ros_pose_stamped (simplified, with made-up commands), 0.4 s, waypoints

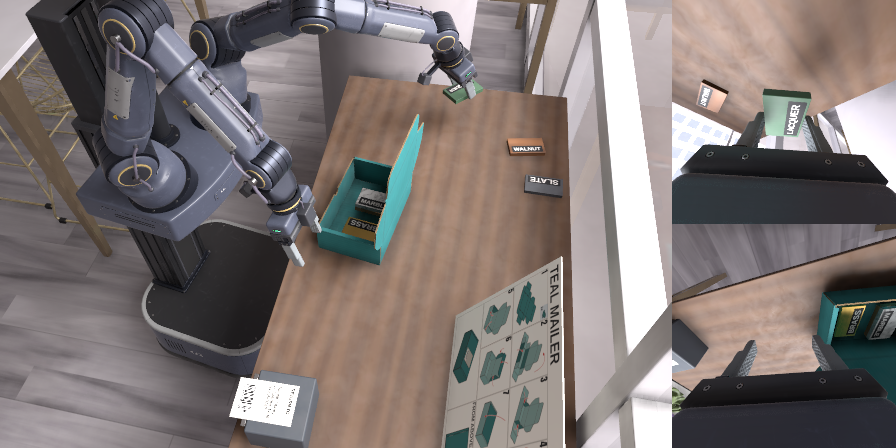R 458 -210 142, 25 0 -97, 1 100 0, 80. L 641 400 120, 26 34 -90, -80 60 0, 54. Base. Camera 810 -831 1112, -26 56 -79, 93 36 -5
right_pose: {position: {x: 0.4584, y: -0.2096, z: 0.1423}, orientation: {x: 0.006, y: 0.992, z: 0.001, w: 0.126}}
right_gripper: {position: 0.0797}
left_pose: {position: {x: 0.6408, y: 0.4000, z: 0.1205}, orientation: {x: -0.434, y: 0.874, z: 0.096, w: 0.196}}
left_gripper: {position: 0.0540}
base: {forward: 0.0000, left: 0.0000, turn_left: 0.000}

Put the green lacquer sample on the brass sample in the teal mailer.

right_pose: {position: {x: 0.4583, y: -0.2098, z: 0.1424}, orientation: {x: 0.007, y: 0.992, z: 0.001, w: 0.127}}
left_pose: {position: {x: 0.5695, y: 0.2705, z: 0.1223}, orientation: {x: -0.305, y: 0.927, z: 0.070, w: 0.205}}
left_gripper: {position: 0.0440}
base: {forward: -0.0001, left: 0.0002, turn_left: 0.000}
